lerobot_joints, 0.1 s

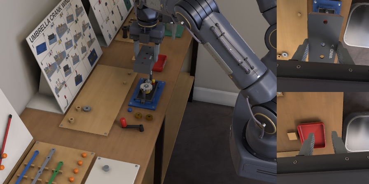R joints 19 32 5 89 -27 56 -91, 493 -353 110, 0 0 -100, -100 -3 0, 38. L joints -29 59 13 64 -28 73 -38, 508 -99 158, 0 0 -100, -100 -4 0, 57. Torso joints 464. Base. Camera 147 1218 1010, 23 -77 -59, -96 -29 1
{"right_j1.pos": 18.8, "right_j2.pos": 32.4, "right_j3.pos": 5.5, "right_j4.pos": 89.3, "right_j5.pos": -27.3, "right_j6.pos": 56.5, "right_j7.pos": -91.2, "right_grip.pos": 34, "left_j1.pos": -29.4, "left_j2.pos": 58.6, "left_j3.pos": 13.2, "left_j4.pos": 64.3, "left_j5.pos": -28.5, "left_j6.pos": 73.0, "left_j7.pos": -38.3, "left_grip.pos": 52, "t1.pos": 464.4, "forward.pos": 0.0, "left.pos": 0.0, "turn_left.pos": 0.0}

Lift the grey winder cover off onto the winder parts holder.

{"right_j1.pos": 18.8, "right_j2.pos": 32.5, "right_j3.pos": 5.5, "right_j4.pos": 89.2, "right_j5.pos": -27.3, "right_j6.pos": 56.5, "right_j7.pos": -91.2, "right_grip.pos": 34, "left_j1.pos": -27.5, "left_j2.pos": 61.2, "left_j3.pos": 12.7, "left_j4.pos": 60.5, "left_j5.pos": -28.9, "left_j6.pos": 73.4, "left_j7.pos": -41.1, "left_grip.pos": 43, "t1.pos": 464.3, "forward.pos": 0.1, "left.pos": -0.1, "turn_left.pos": 0.0}
